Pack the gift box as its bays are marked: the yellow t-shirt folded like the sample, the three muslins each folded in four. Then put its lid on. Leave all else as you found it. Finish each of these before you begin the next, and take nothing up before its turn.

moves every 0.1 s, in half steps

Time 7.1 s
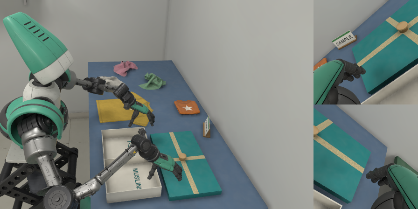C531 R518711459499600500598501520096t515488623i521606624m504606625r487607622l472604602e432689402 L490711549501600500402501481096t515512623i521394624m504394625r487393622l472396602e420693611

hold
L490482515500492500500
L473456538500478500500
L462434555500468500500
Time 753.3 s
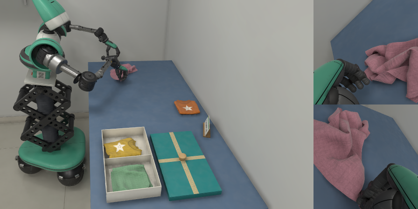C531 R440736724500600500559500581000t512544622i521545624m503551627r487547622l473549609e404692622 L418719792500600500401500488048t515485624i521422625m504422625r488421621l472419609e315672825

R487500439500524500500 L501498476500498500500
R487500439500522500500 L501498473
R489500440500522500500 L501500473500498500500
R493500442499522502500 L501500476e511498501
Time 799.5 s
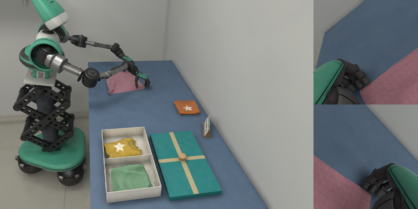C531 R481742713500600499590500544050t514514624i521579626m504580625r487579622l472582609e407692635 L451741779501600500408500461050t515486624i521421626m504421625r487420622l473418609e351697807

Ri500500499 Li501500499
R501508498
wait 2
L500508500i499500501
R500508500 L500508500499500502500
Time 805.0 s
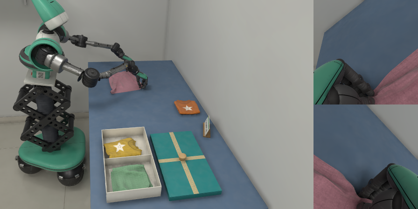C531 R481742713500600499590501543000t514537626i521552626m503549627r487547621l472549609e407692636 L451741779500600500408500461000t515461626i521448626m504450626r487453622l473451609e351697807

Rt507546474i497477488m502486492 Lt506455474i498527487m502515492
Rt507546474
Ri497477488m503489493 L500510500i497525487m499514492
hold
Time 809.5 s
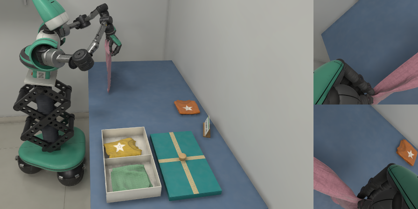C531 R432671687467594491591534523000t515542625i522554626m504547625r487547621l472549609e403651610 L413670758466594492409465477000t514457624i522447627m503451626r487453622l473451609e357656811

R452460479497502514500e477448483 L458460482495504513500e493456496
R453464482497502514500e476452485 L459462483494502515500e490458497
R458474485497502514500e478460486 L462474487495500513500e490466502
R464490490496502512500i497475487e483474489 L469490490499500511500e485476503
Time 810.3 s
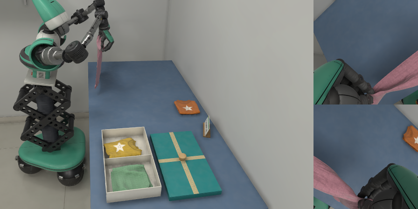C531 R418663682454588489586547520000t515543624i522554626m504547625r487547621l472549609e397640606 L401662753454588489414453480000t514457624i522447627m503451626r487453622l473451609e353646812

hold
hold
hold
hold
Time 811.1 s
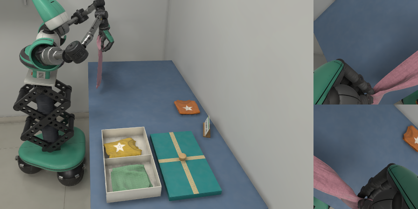C531 R418663682454588489586547520000t515543624i522554626m504547625r487547621l472549609e397640606 L401662753454588489414453480000t514457624i522447627m503451626r487453622l473451609e353646812

hold
hold
hold
hold
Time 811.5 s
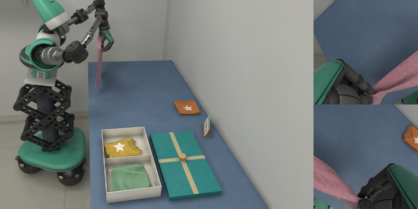C531 R418663682454588489586547520000t515543624i522554626m504547625r487547621l472549609e397640606 L401662753454588489414453480000t514457624i522447627m503451626r487453622l473451609e353646812

hold
hold
hold
hold
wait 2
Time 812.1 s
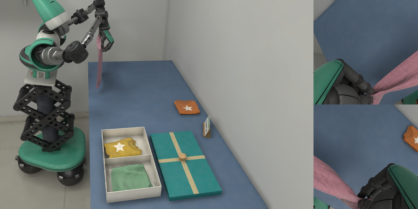C531 R418663682454588489586547520000t515543624i522554626m504547625r487547621l472549609e397640606 L401662753454588489414453480000t514457624i522447627m503451626r487453622l473451609e353646812

R512524502502500496500 L514524503500500496500e490500506
R528550503504498493500 L528550508502502492500e485504510
R542562506502498492500 L542562511503502490500e493514510
R549556510502500492500 L548556512502500492500e503518504
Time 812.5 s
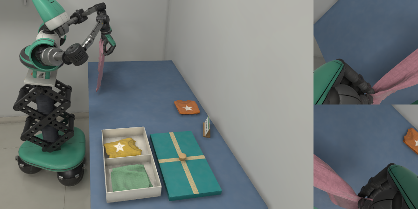C531 R423671683457590490587544521000t515543624i522554626m504547625r487547621l472549609e398644604 L406670755458590491412457480000t514457624i522447627m503451626r487453622l473451609e351647813

R551554511502500492500 L552556512502500492500
R552554512502502492500e510520503 L552554514502500492500
R552550512502500492500e510510507 L551550511502500492500
R548552512502500492500 L548552512502498492500
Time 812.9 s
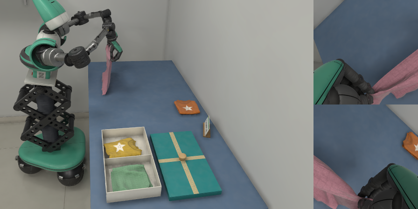C531 R434681685462592491589539521000t515543624i522554626m504547625r487547621l472549609e400647606 L417681757462592492410461480000t514457624i522447627m503451626r487453622l473451609e353650812

R549556510502500492500 L550558513502500492500
R552554512502500492500 L552554512500500491500
R559556513503500490500 L557556512501500489500
R560556514502500488500 L559558513502500488500e517534493
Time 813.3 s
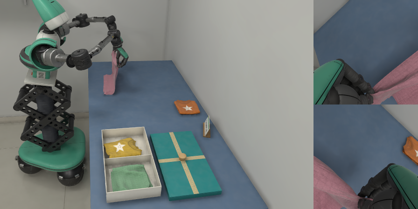C531 R444693688467594492591534522000t515543624i522554626m504547625r487547621l472549609e403652608 L428692760467594492408466479000t514457624i522447627m503451626r487453622l473451609e356655811

R560558514503502486500 L560558514503500486500
R560558514503502486500 L560558514503500486500
R563558513505500487500e511518517 L562558515503498486500
R562558515505500487500 L562558515503500486500
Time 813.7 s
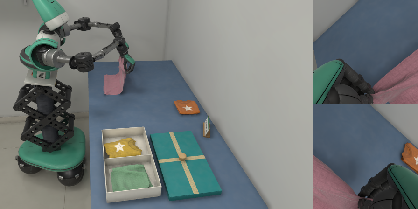C531 R457705691475597494594526522000t515543624i522554626m504547625r487547621l472549609e405656612 L441704763475597494406475479000t514457624i522447627m503451626r487453622l473451609e360662809

R562558515503500486500 L560560514503500486500
R562558515503500486500 L560558514503500486500
R560554514503500486500 L562554515503500486500
R560548514504500484500 L562548515504500484500
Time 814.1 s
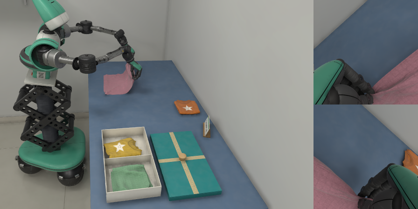C531 R469715693482598496596518523000t515543624i522554626m504547625r487547621l472549609e408661617 L452715765483598496404482478000t514457624i522447627m503451626r487453622l473451609e364667806

R560544514505500482500 L560546514505498482500
R560544514505500482500e510520528 L560544514505498482500e518516478
R562544515505502482500e508520532 L560546514503500481500
R560542514505502482500e509522534 L560542514503500481500
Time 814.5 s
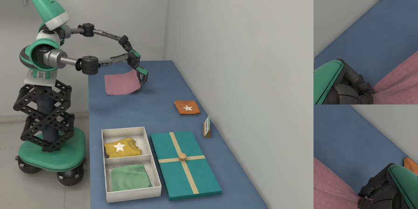C531 R481725696493600498597507524000t515543624i522554626m504547625r487547621l472549609e410666623 L465724768493600499403493478000t514457624i522447627m503451626r487453622l473451609e368671801

R554538513504500484500e508522532 L552538512503500486500
R548526512505500487500 L548528512502500488500
R544522510504500488500 L543524509502500488500
R539522507503502490500 L540522510502500488500
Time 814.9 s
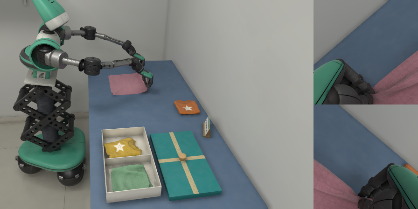C531 R494733699503600501597496523000t515543624i522554626m504547625r487547621l472549609e412670630 L477732771503600501402504478000t514457624i522447627m503451626r487453622l473451609e372675796

R528528506500500491500 L528528506503498490500
R516534504501500494500 L516534504
R506524501 L504524500502500496500
hold
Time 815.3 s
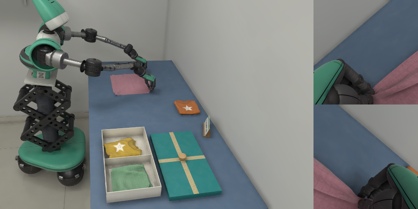C531 R498738700507600502597493523000t515543624i522554626m504547625r487547621l472549609e412674634 L481738772507600502403508477000t514457624i522447627m503451626r487453622l473451609e374678793

hold
hold
L500500500
R500500500
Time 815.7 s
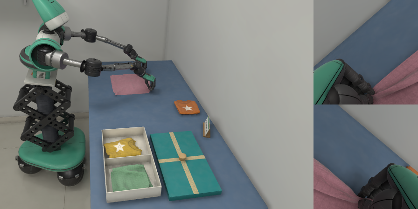C531 R498739700508600502597492523000t515543624i522554626m504547625r487547621l472549609e412674634 L481738772508600502403509478000t514457624i522447627m503451626r487453622l473451609e374678793

hold
Rt506540476i497475488 Lt506460476
Rt504529484i498484492m501497496r500506501l499505501 Lt505471484i497518492m502505495r500494501l498494501
Rt501501496i499505499m500511499r499514501l498517501 Lt502499497i499498499m501489499r499486501l497482501
Rt500478501i499517500m500522501r498526501l500525500 Lt500521500i499482499m500479499r499476501l499475500
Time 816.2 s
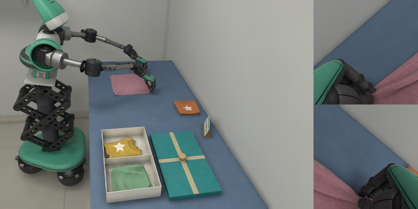C531 R498739700508600502597492523000t516545623i522557626m504550624r487552622l471555610e412674634 L481738772508600502403509478000t516456624i526447626m504447626r487448622l471445610e374678793

Rt499472501i499519499m500526501r500520500l501519500 Lt499527501i495477499m500475500r500476500l501481500
Rt499473502i500517499r502511499l501511499 Lt500527501i497480499m500482500r501486499l501490499
Rt500489500i500508499r502507499l501506499 Lt500512500i498491499m501492500r501493499l501494499
Rt500498500i500502500 Lt500502500m500499500l501496499
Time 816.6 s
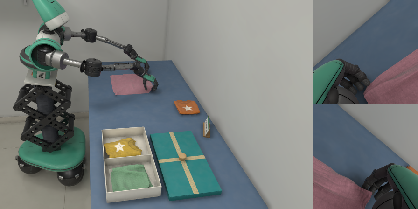C531 R498739700508600502597492523043t515517624i521576625m504575625r488572621l471575610e412674634 L482738772508600503403509478044t515483624i521424625m504424625r487426622l472426610e374678793

Li500501500m500501500
hold
hold
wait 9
R496478498t500496500i500504500m500504500r500504500l500505500 L497478501499500502500t500505500i500495500m500495500r500495500l500495500
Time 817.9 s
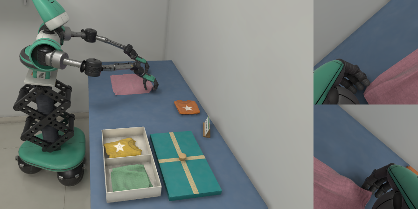C531 R498739700508600502597492523042t515518624i521576625m504576625r488576621l472577609e412674634 L481738772508600502403509478042t515482624i521425625m504424625r487424622l473423609e374678793

R495456497t500495500i500505500m500505500r500505500 L493456501
R493442496 L490442502497500501500
R487444495499502502500 L486444501l500498500e493470517
R471446491 L471448496498500504500
